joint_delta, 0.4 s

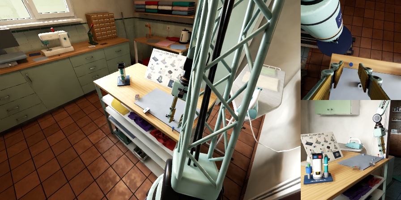R joints 61 17 142 12 34 -162, 248 -309 85, 0 24 -97, 100 0 0, 48. Torso joints 82. Camera 37 147 642, 52 -57 -64, -74 -67 0

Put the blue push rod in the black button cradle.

R497522515517464489480
